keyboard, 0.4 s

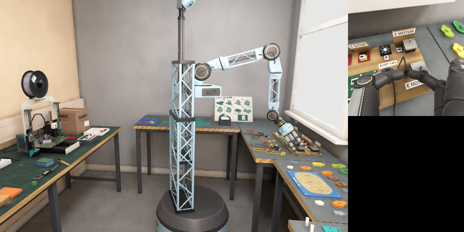R 921 572 1674, 63 72 -30, -43 0 -90, 7, tips 0 -17 157, 30 115 165, 0 14 159, -30 119 162. Base. Camera 635, 0 21 98, 100 0 0

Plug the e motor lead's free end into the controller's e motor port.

> a63 r43 w34 i1 q7 j15 z12 thumb 0 -3 0 index 0 2 -3 middle 0 4 0 ring 0 2 -2
